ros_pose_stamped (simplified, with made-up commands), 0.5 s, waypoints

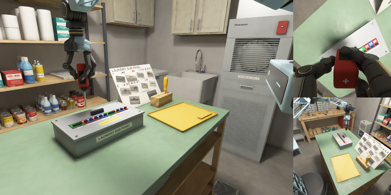R 915 99 277, -1 -2 -100, -76 -65 2, 35, tips 0 -26 174, 30 5 177, 0 32 177, -30 0 176. Camera 252 626 424, 47 -82 -31, -86 -50 1
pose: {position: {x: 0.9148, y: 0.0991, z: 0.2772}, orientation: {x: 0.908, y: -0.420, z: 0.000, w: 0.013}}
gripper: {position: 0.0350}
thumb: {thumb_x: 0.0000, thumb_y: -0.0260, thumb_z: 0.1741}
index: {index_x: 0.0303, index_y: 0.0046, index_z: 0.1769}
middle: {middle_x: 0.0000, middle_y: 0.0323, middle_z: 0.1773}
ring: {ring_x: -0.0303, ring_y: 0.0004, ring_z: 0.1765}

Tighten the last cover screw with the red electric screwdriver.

pose: {position: {x: 0.8855, y: -0.0327, z: 0.2828}, orientation: {x: 0.907, y: -0.420, z: -0.001, w: 0.017}}
gripper: {position: 0.0201}
thumb: {thumb_x: 0.0000, thumb_y: 0.0000, thumb_z: 0.1636}
index: {index_x: 0.0303, index_y: -0.0002, index_z: 0.1745}
middle: {middle_x: 0.0000, middle_y: -0.0021, middle_z: 0.1635}
ring: {ring_x: -0.0303, ring_y: 0.0010, ring_z: 0.1767}
